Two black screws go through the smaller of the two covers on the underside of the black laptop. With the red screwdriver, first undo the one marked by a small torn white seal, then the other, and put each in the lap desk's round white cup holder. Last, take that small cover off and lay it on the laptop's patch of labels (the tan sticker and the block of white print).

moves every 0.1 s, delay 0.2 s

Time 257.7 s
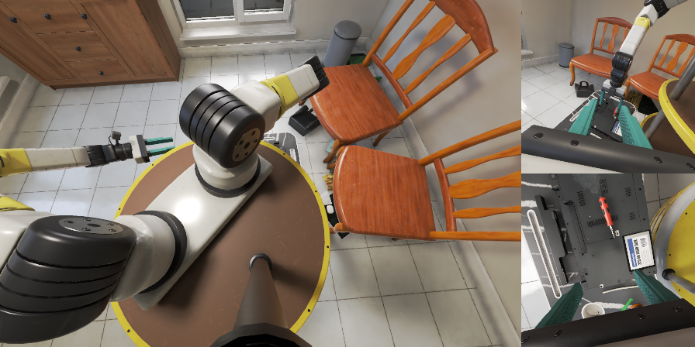C569 R481738379500600500510500400092e540604375 L404668355585534539542500409040e340571280

hold
R500499499
hold
hold
hold
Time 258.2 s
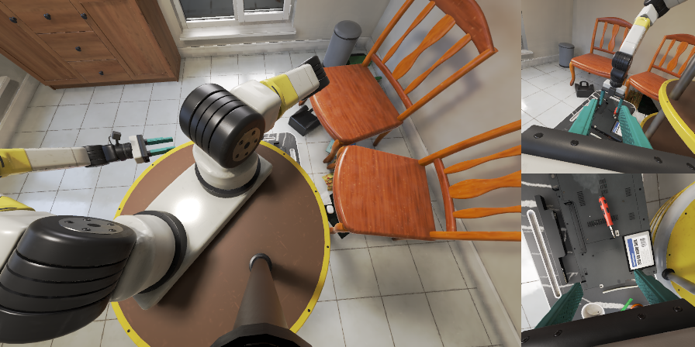C569 R481738379500600500510500400092e540604375 L404668355585534539542500409040e340571280

hold
hold
hold
hold
hold
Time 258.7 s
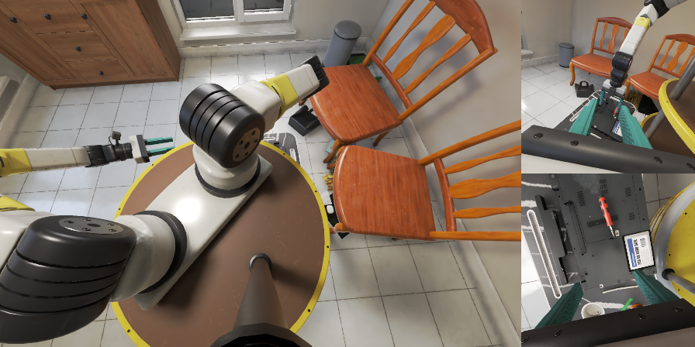C569 R481738379500600500510500400092e540604375 L404668355585534539542500409040e340571280

done
